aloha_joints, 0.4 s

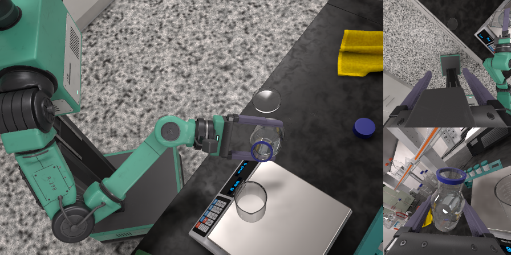R joints -3 42 -20 123 -21 -52 -70, 555 -269 1092, 95 -15 -28, -31 -63 -71, 69. L joints 151 18 -126 72 -34 100 -139, 389 39 1322, 0 0 -100, 0 -100 0, 80. Torso joints 850. Camera 446 -608 1851, -7 47 -88, 98 -12 -15
[2.628, 0.308, -2.199, 1.264, -0.595, 1.751, -2.427, 1.00, -0.047, 0.732, -0.351, 2.155, -0.372, -0.915, -1.224, 0.86, 0.850]

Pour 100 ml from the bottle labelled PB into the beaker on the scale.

[2.629, 0.310, -2.199, 1.266, -0.596, 1.750, -2.427, 1.00, -0.242, 0.666, -0.178, 2.154, -0.436, -0.694, -1.065, 0.74, 0.850]
